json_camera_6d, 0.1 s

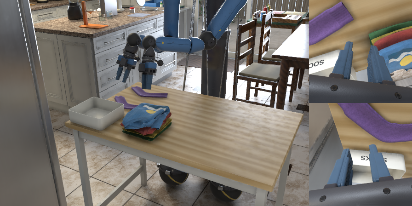R -182 -131 1751, -32 93 15, 89 35 -30, 31. L -41 -81 1626, -7 100 4, 54 7 -84, 28. Base. Camera 1505, -3 -91 -41
{"right": {"position": [-0.182, -0.131, 1.751], "rotation": [0.332, -0.034, 0.943, 0.886, 0.354, -0.299], "gripper": 0.031}, "left": {"position": [-0.041, -0.081, 1.626], "rotation": [0.838, 0.035, 0.544, 0.541, 0.071, -0.838], "gripper": 0.028}, "base": [0.000, 0.000, 0.000]}

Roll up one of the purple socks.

{"right": {"position": [-0.187, -0.125, 1.765], "rotation": [0.473, -0.043, 0.880, 0.838, 0.329, -0.435], "gripper": 0.031}, "left": {"position": [-0.040, -0.071, 1.633], "rotation": [0.776, -0.035, 0.630, 0.629, 0.123, -0.767], "gripper": 0.028}, "base": [0.000, 0.000, 0.000]}
